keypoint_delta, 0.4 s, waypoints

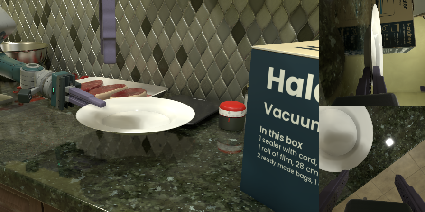R -81 84 578, 0 100 0, 20 0 -98, 80. L -130 233 766, 81 15 -57, 13 -99 -9, 3. Camera 1214, 0 29 96, 100 -1 0

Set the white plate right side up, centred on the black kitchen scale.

R500500500501500500501500500 L505498539541500606542491602
